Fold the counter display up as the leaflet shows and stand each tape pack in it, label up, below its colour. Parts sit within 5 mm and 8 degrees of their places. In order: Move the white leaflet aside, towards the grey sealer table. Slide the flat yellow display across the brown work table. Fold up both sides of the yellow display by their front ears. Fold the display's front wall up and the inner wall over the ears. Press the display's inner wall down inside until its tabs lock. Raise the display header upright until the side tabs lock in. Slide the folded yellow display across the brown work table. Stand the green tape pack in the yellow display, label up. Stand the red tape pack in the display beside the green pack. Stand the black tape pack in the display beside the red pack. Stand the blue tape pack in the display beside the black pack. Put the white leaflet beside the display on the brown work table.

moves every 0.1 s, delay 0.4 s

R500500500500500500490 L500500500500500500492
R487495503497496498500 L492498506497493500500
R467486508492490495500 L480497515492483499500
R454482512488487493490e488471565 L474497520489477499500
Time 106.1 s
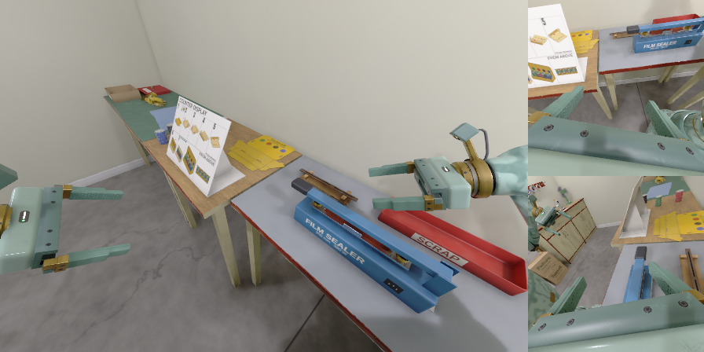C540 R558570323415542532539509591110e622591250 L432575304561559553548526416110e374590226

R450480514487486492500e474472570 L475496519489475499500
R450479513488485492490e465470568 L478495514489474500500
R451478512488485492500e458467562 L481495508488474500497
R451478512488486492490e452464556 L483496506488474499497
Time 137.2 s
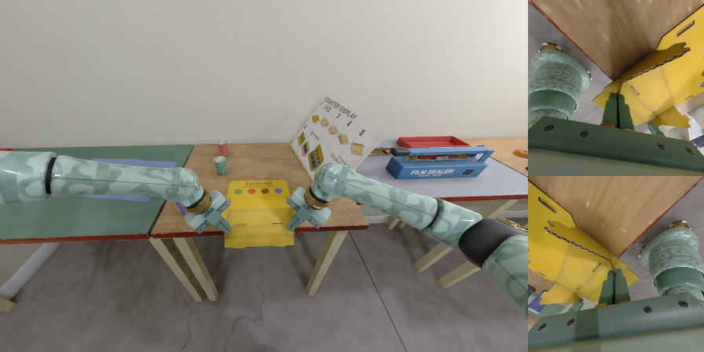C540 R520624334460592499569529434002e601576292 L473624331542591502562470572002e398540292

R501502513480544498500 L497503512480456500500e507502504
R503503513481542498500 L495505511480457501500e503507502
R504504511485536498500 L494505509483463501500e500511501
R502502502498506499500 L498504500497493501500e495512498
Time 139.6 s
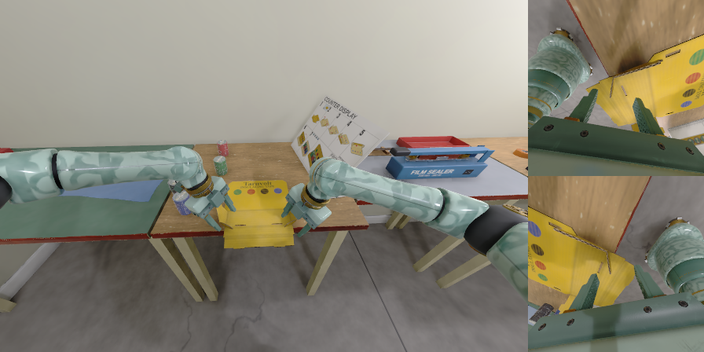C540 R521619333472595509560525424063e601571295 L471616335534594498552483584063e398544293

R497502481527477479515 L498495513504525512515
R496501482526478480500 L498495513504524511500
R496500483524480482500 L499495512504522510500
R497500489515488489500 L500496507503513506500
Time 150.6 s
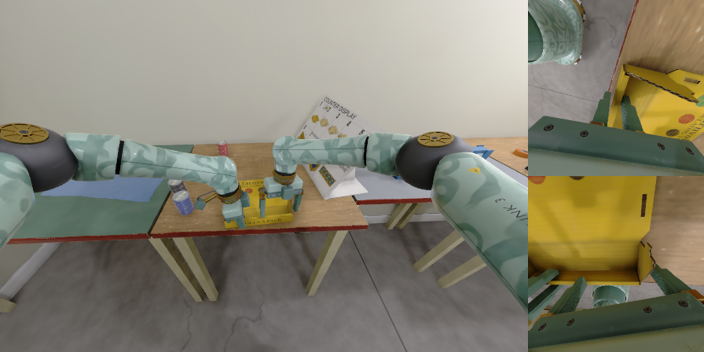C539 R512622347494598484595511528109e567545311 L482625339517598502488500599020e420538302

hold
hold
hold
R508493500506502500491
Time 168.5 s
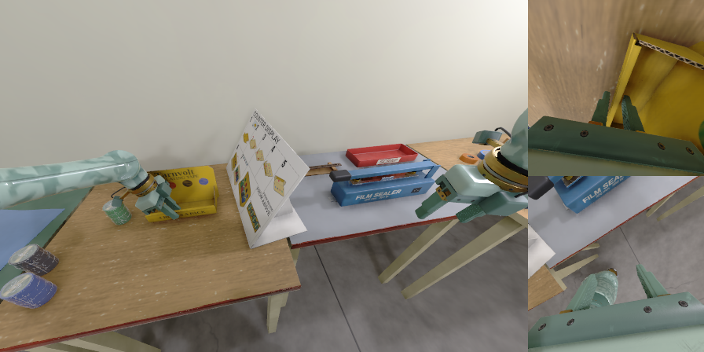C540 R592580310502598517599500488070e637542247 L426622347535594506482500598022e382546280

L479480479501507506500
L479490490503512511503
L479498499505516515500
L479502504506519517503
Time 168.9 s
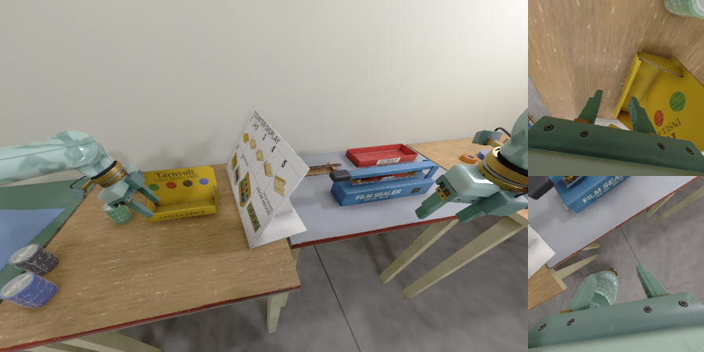C540 R592580310502598517599500488070e637542247 L418606338535594507482500598047e373538267

L479503506507520518500
L479503507507520519503
L480503507507520519500
L481503508507520518504e499499498
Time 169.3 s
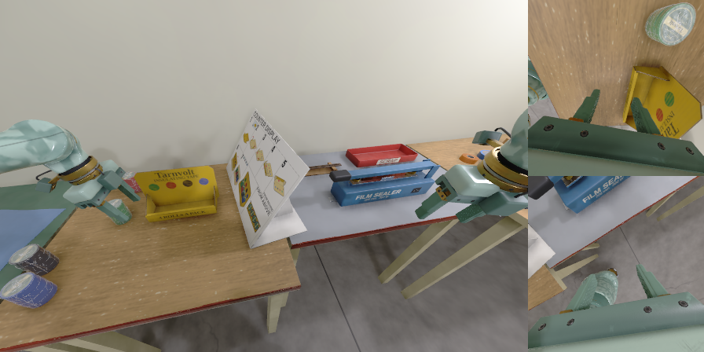C540 R592580310502598517599500488070e637542247 L407599331521597507499493600056e369536260

L480503508507520518500
L480502508508519518503
L480502508508519518500
L481501508507520518503
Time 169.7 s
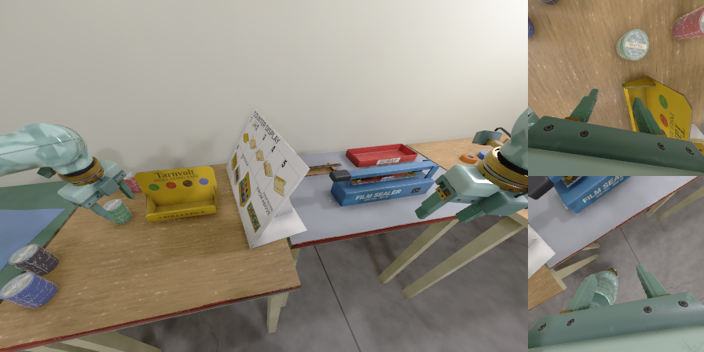C540 R592580310502598517599500488070e637542247 L398601334497599515533487594062e370536261

L482501508507520517500
L483501508507518516500
L490500504504510510500
L497500501502503504500
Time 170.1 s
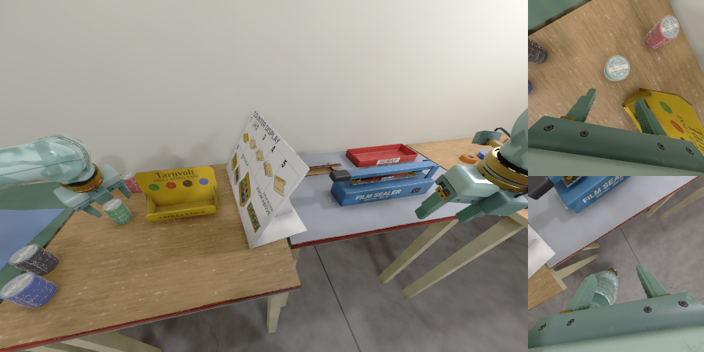C540 R592580310502598517599500488070e637542247 L389602338477592530562490577069e369538259

hold
hold
L495517504500501499497
L491534508500502499495
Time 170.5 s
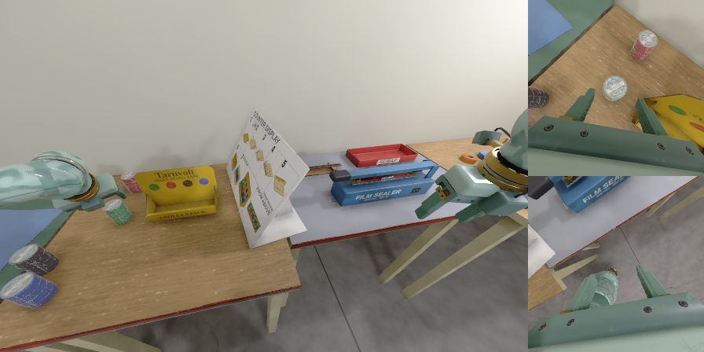C540 R592580310502598517599500488070e637542247 L383603341467583545580500560072e367541255

L491531509500501500497
L494519507
L497508504
L499502501
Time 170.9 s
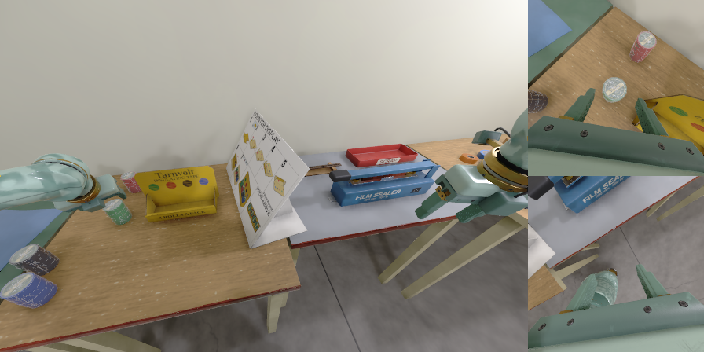C540 R592580310502598517599500488070e637542247 L382606342467582546581500558069e367542256

hold
hold
L500500499500500500495
hold
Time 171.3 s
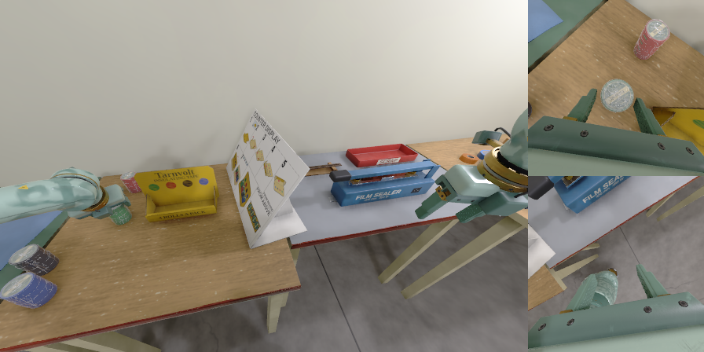C540 R592580310502598517599500488070e637542247 L379615345467582546582500558066e368545259

L500499500500500500495
L500499500
L500499500500500500495
hold
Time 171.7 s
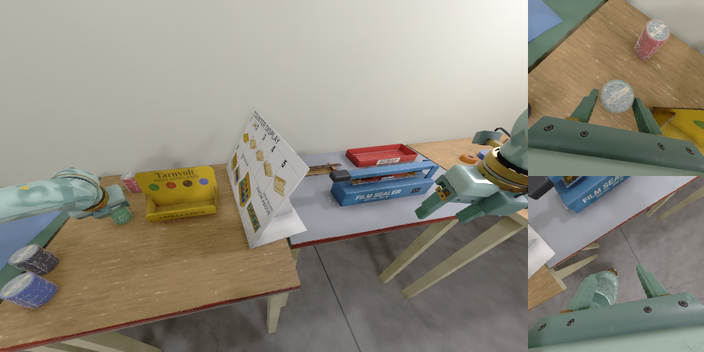C540 R592580310502598517599500488070e637542247 L379616346467582546582500558061e368545259

L500500499500500500495
hold
hold
hold
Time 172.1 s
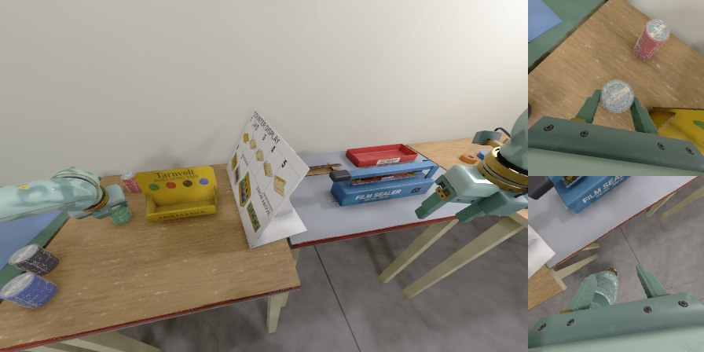C540 R592580310502598517599500488070e637542247 L379615346467582546582500558052e368545259

L500479500e499490497
L501459500
L506453500500499500500
L512460499500497500500
L524473500500495500500
L536484500500493500500
L544491500500491501500e518483531
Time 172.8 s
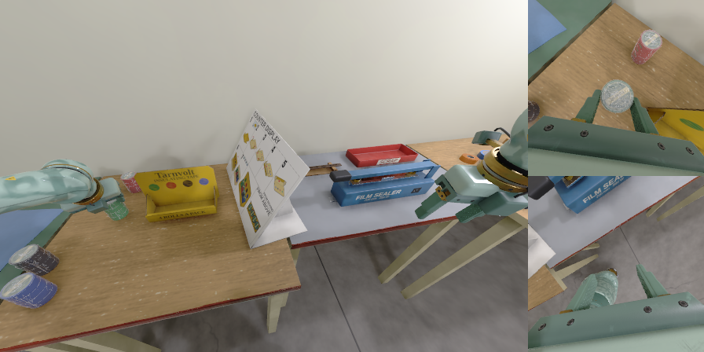C540 R592580310502598517599500488070e637542247 L379607345467582546582500558052e368541257

L547495499500490500500
L546496499500490500500
L541496499501491500500
L525498499501494500500
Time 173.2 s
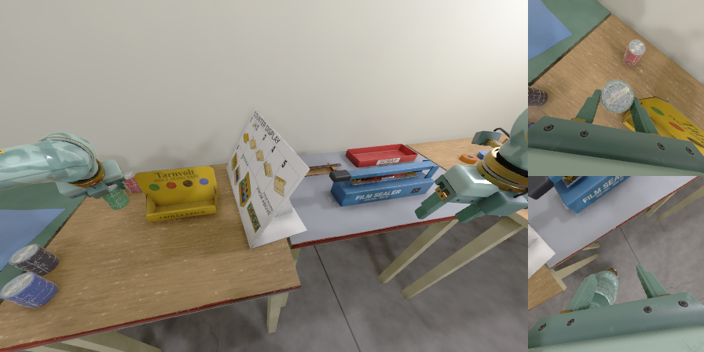C540 R592580310502598517599500488070e637542247 L387595345465583544578500562052e370536262

L508499499
L500500499
hold
L500502501
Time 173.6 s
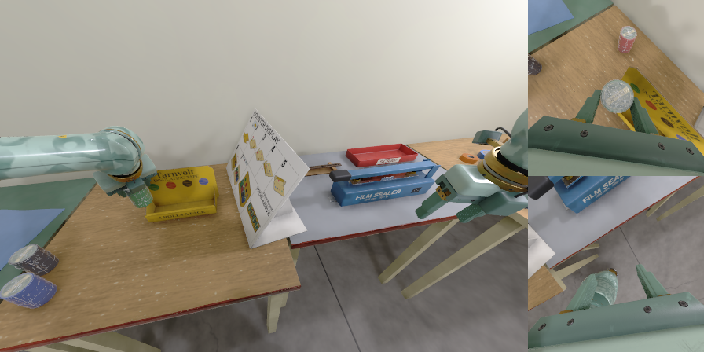C540 R592580310502598517599500488070e637542247 L409593345458582538567500574052e381529276

L498513512500501500500
L496526521500502500500
L496534517
L497535507
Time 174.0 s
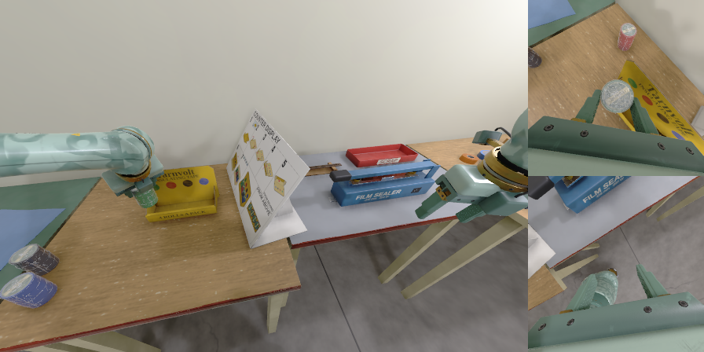C540 R592580310502598517599500488070e637542247 L411593345457582537566500576052e383529277

L499528501
L500521500
L500515500
L500509499
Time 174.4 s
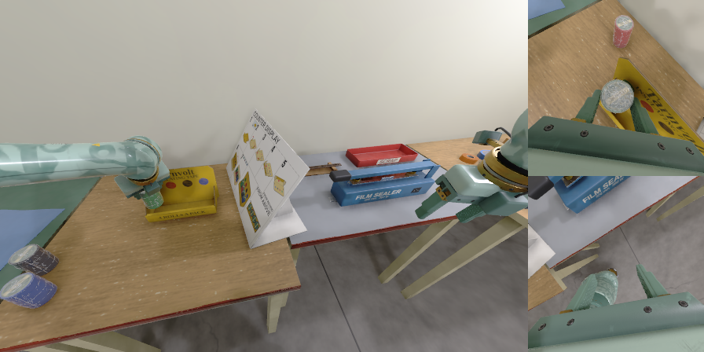C540 R592580310502598517599500488070e637542247 L410601350458582537567501575052e385535281

L500504499
hold
hold
hold
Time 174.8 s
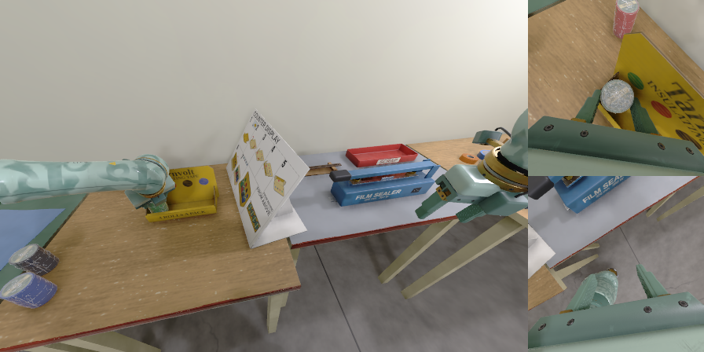C540 R592580310502598517599500488070e637542247 L409614352458582538567500574052e386540283

L500500499500500500510
L500500499500500500504
hold
hold
L501491498e500491499
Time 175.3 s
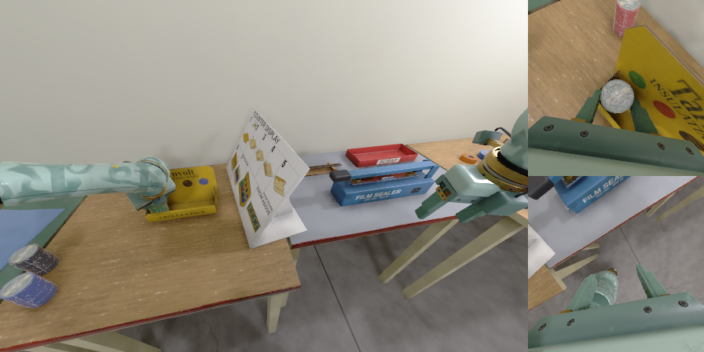C540 R592580310502598517599500488070e637542247 L409615352458582538567500574052e386541283

L504477496
L508463493
L509454491
L500456490500500500507
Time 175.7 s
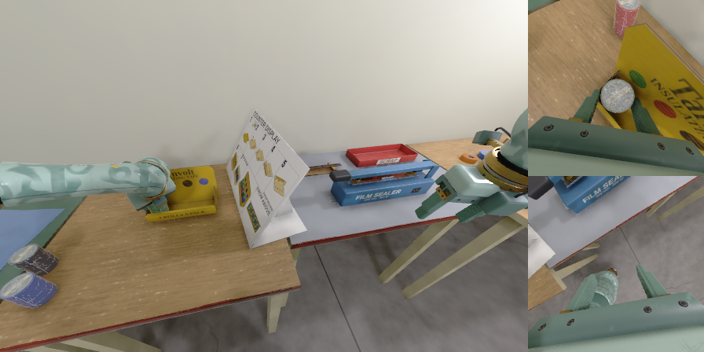C540 R592580310502598517599500488070e637542247 L409615351458582538567500574056e386541283

L482468489
L465481489499501500512
L453491489
L450496495500501500503
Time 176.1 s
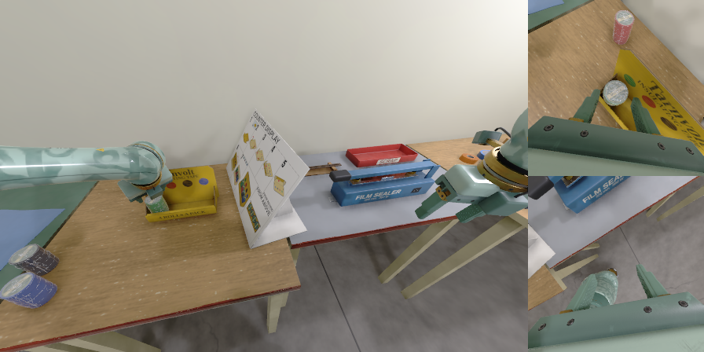C540 R592580310502598517599500488070e637542247 L411603349458582538567500574056e385532281

L453498507
L459499521500501500500
L466501535e507501512
L475507543500501501500
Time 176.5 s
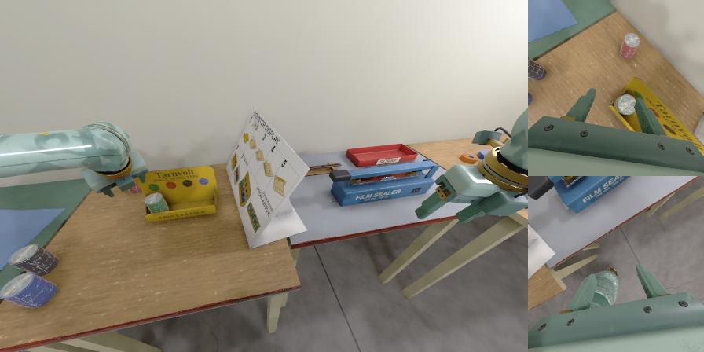C540 R592580310502598517599500488070e637542247 L402591345458582538568500573069e375531269

L484515546
L491522547501502500500
L496526548501502500500
L499521536
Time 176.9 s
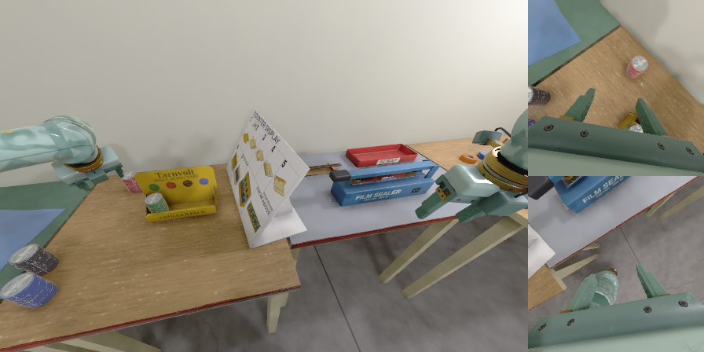C540 R592580310502598517599500488070e637542247 L382590350459583539569500573072e373534267

L501510517
hold
hold
L501500500
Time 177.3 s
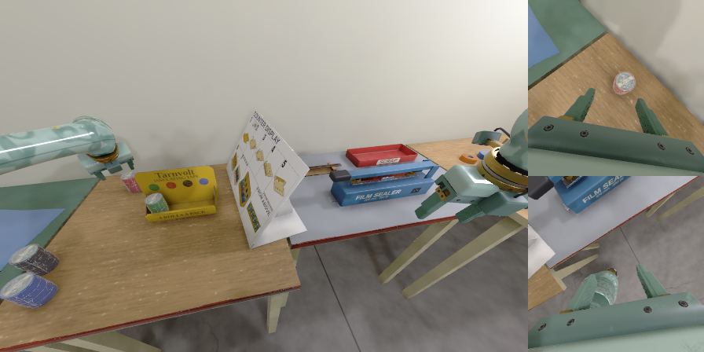C540 R592580310502598517599500488070e637542247 L374598371460583539570500571072e385540282

L498510504500500500497
L493526510
L490532512500500500496
L491525510
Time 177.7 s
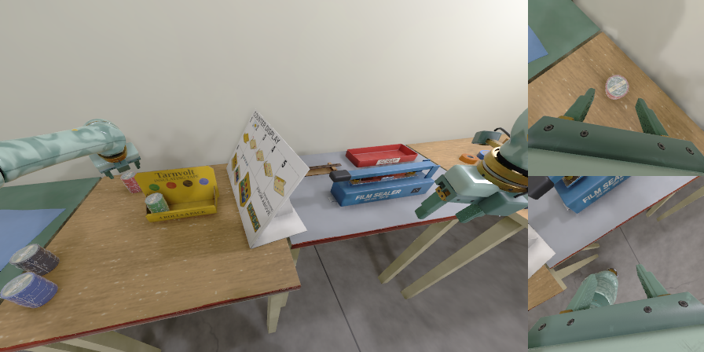C540 R592580310502598517599500488070e637542247 L374602378460582540571500571072e388542286

L495514505
L498505502
hold
hold
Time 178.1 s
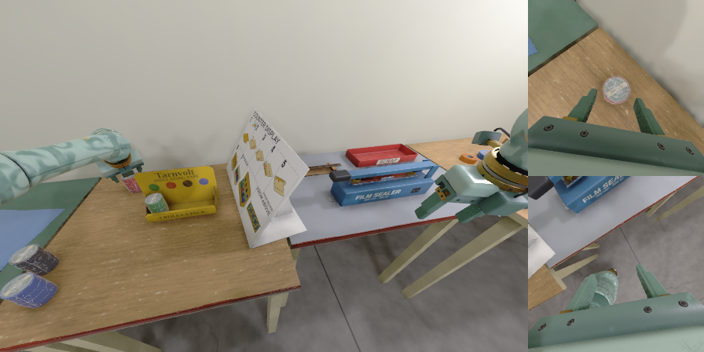C540 R592580310502598517599500488070e637542247 L372611381460583539570500571066e393549289

L500500499500500500495
hold
hold
L500499500500500500495
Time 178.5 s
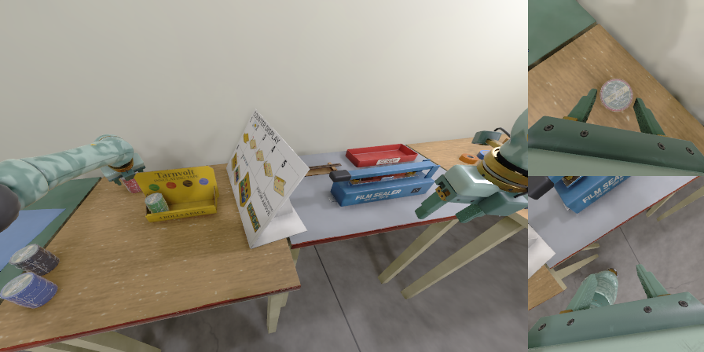C540 R592580310502598517599500488070e637542247 L370615383460583540570500571066e396552291

hold
L501499500500500500495
hold
L500500499500500500495
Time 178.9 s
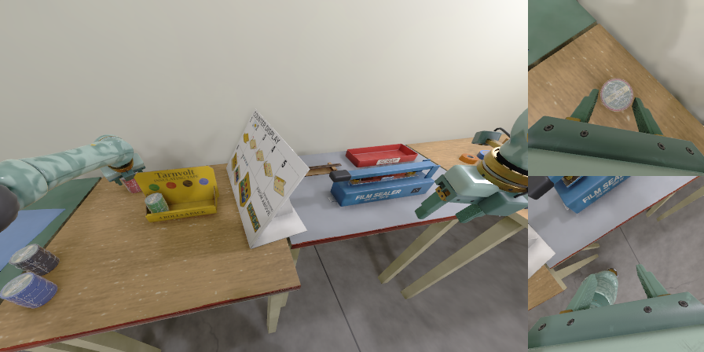C540 R592580310502598517599500488070e637542247 L370615383460583540570500571061e396552291

hold
hold
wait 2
L499477500
L499456499e491474494
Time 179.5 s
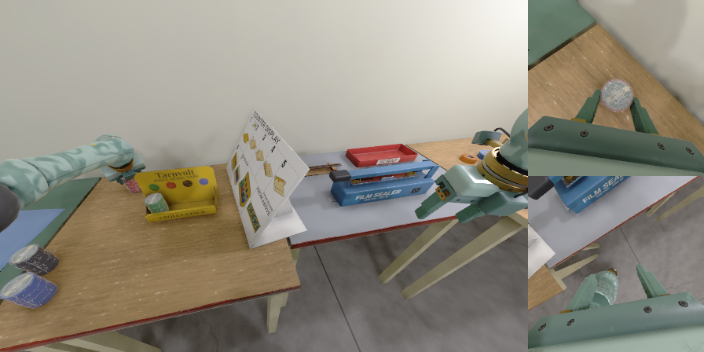C540 R592580310502598517599500488070e637542247 L370615383460583540570500571052e396552291

L502451492
L504459483
L506471472501499500500
L509482461
L513487454500499500500
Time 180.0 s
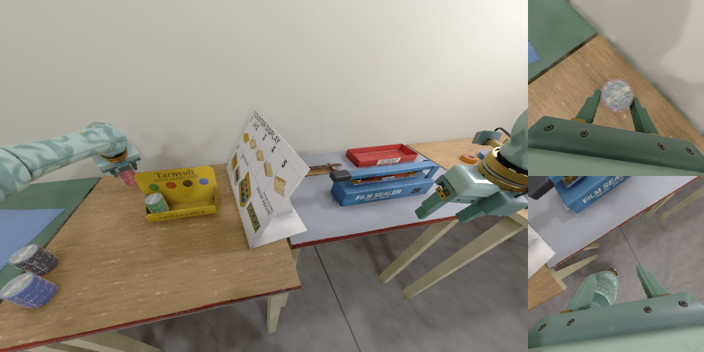C540 R592580310502598517599500488070e637542247 L370603382460583540571500571051e394546290

L516490452499498500500e476489468
L521494454e481490471
L526498457
L531500462499498499500
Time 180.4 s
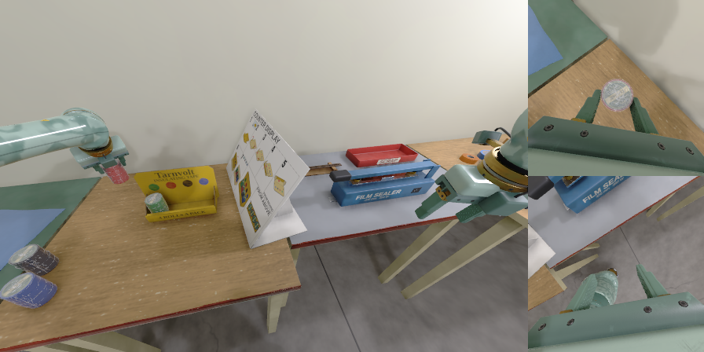C540 R592580310502598517599500488070e637542247 L374592368459582540570500571051e382537278

L536501470
L542502486500499500500
L548503499500499500500
L552504505500498500500e528486534
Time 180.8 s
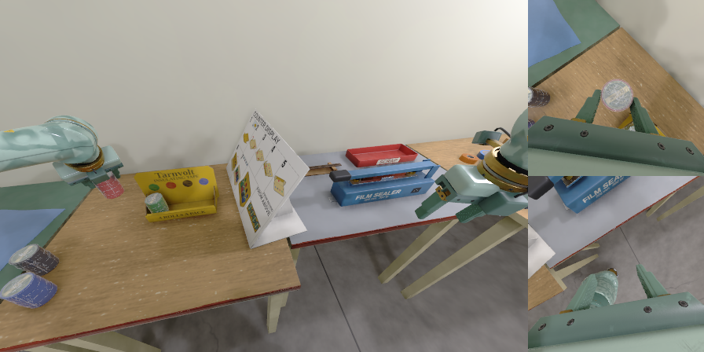C540 R592580310502598517599500488070e637542247 L382590351458582539569500572051e373534265

L552504507
L551503507500499500500
L546503506
L528502503
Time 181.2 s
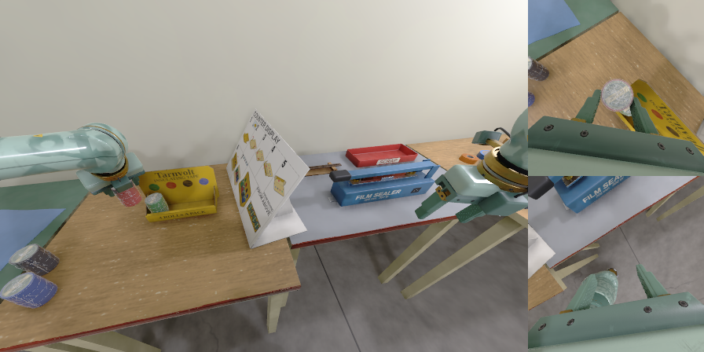C540 R592580310502598517599500488070e637542247 L403591344458582538567500574051e376531270

L509500500
L500499499
hold
hold
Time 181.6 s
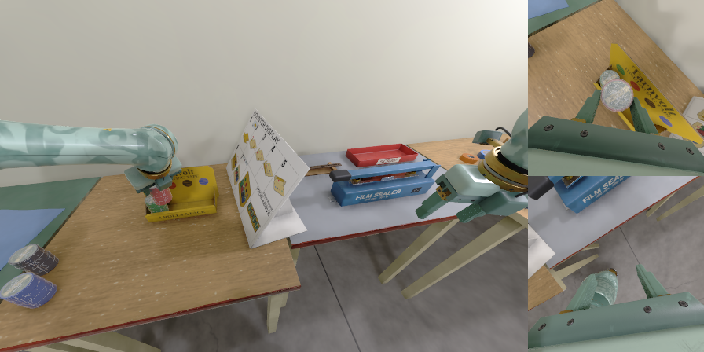C540 R592580310502598517599500488070e637542247 L423593347457582537566501575051e390526284

hold
L500499500
L500498500
hold
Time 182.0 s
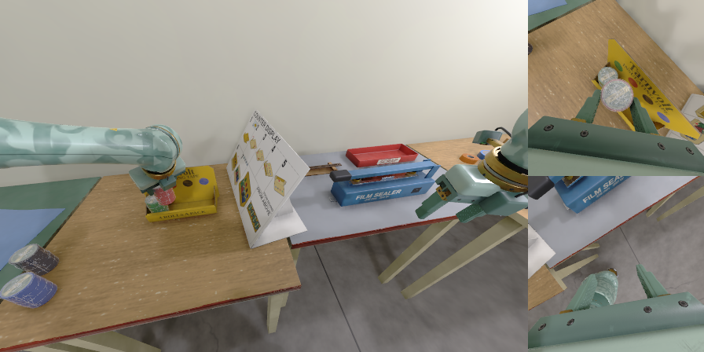C540 R592580310502598517599500488070e637542247 L424593347457582537566500575051e392526285

hold
hold
L498513512500499500500
L497527522500498500500
L497534517
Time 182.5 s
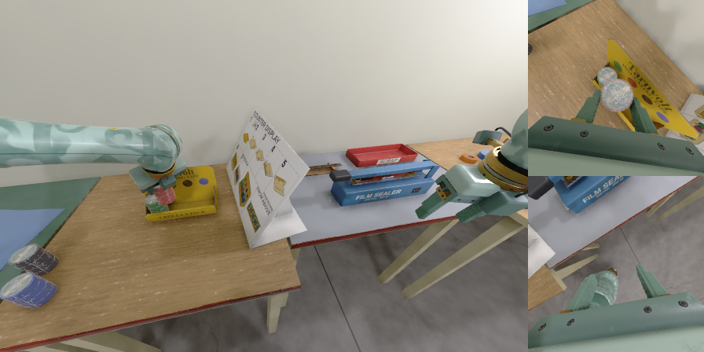C540 R592580310502598517599500488070e637542247 L424593347457582537566500575051e392526285

L497535507
L499529501501500500500
L500522500
L500515500
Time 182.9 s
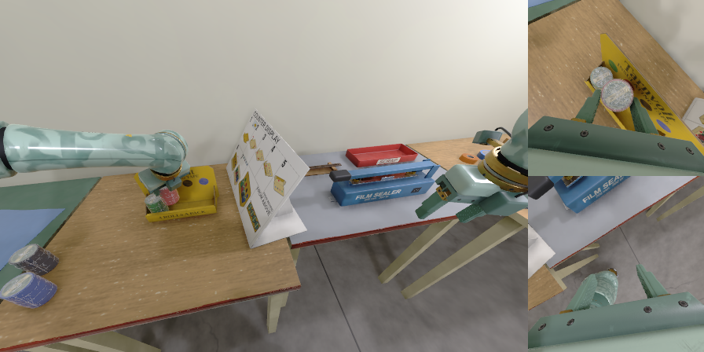C540 R592580310502598517599500488070e637542247 L423601353456583536564501577051e395530288

L500509499
L500504499
hold
hold
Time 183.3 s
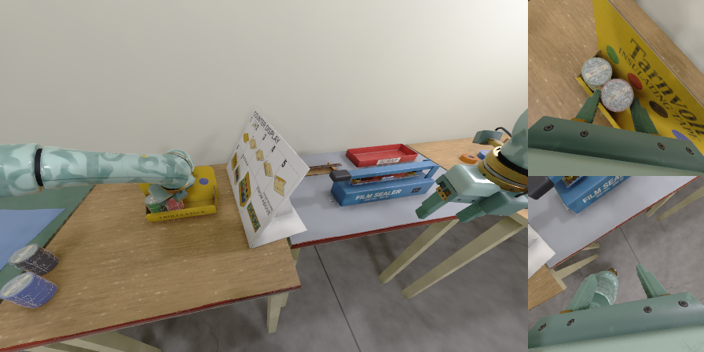C540 R592580310502598517599500488070e637542247 L423612354456582536564500577051e396538291

hold
L500500500500500500510
L500500499500500500504
hold
hold
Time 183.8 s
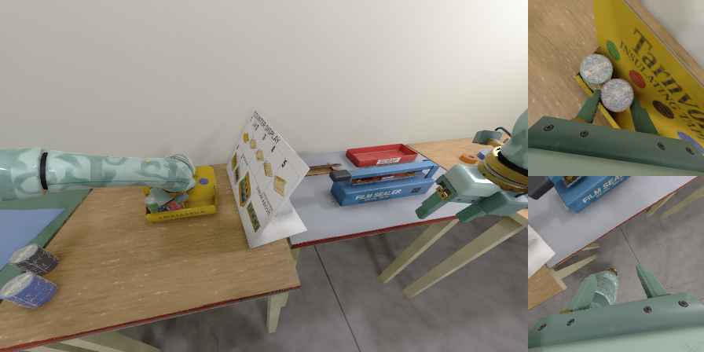C540 R592580310502598517599500488070e637542247 L423614354456582536564500577051e396540291

L501492499
L504480497
L507467494
L509456492500500500503
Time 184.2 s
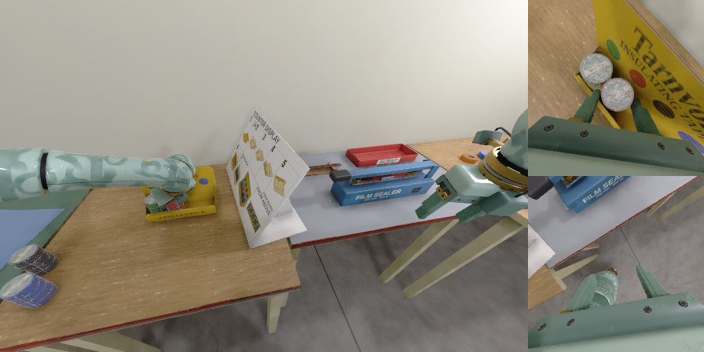C540 R592580310502598517599500488070e637542247 L423615354456582536564501577055e396540291

L504458488e496472491
L492469484e487478486
L478483479e478490479
L465497474500499500500e468500472
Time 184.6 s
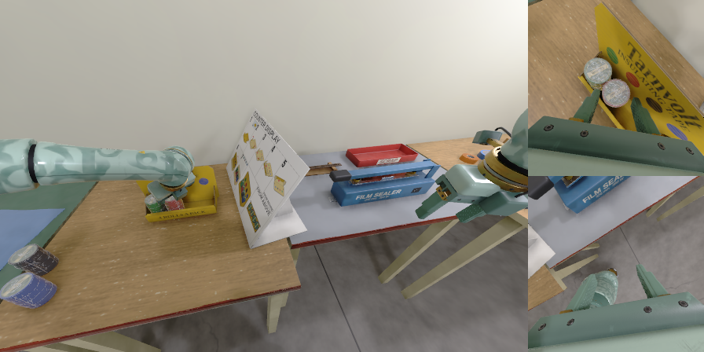C540 R592580310502598517599500488070e637542247 L425607352456582536564500577055e396535290

L457504472500499500504
L456506471
L457507470499499500500
L456506470
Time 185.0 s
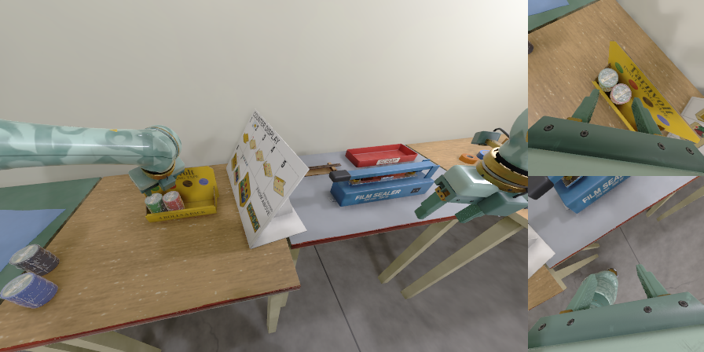C540 R592580310502598517599500488070e637542247 L421593346456582536564500577058e390526284

L456506470500499500504
L456507470500499501500
L457507471
L457506471499499500500
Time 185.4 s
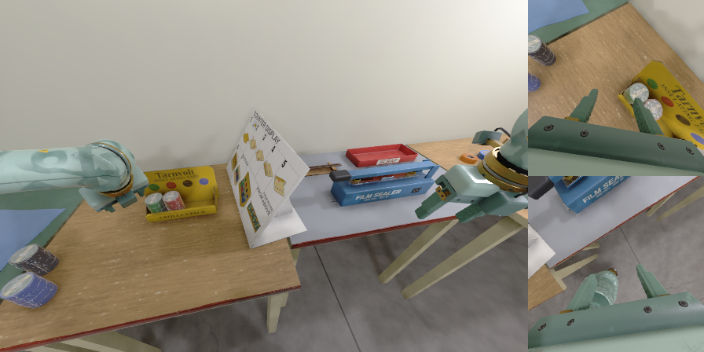C540 R592580310502598517599500488070e637542247 L403596333456583536564500577062e374531267

L456506471499499500504
L456506470
L458506471500499501500
L459506472e505524455
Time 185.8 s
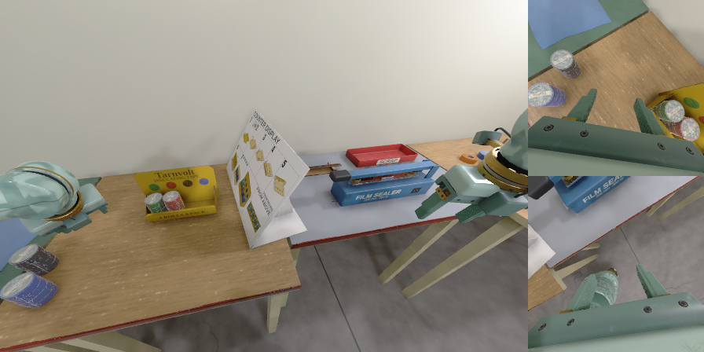C540 R592580310502598517599500488070e637542247 L383599320456582536563500578066e363540245

L469504479500499500500
L486502490
hold
hold
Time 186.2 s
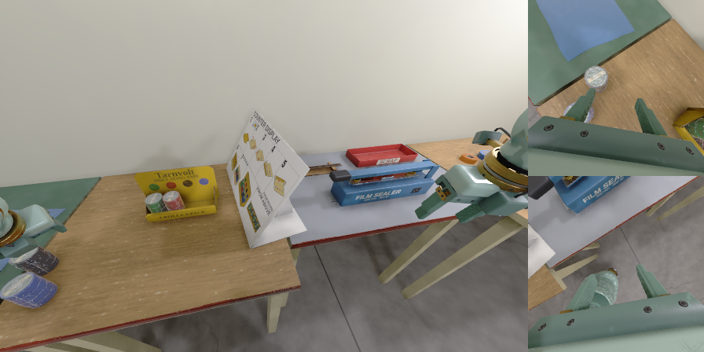C540 R592580310502598517599500488070e637542247 L364601307456583535562500578070e361550221

hold
L494517505500499500500
L489534509500498500496
L489531509e496488515
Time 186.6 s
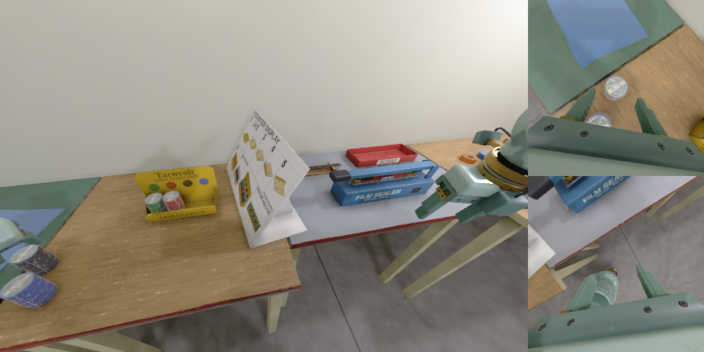C540 R592580310502598517599500488070e637542247 L356602302456583535562500579070e363555213

L492520507
L496510503
hold
hold
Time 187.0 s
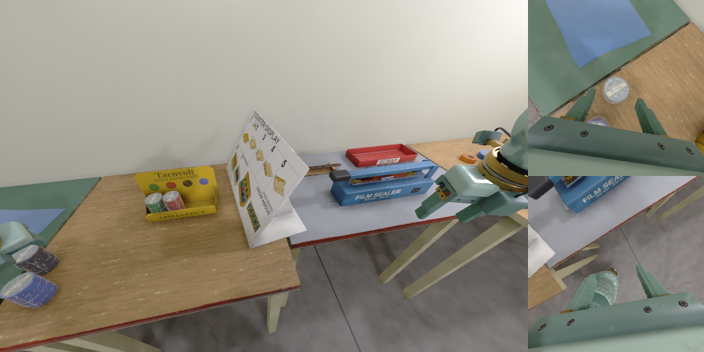C540 R592580310502598517599500488070e637542247 L353610304455583534560500580066e362554216

L500499500500500500495
hold
L500499500500500500495
hold
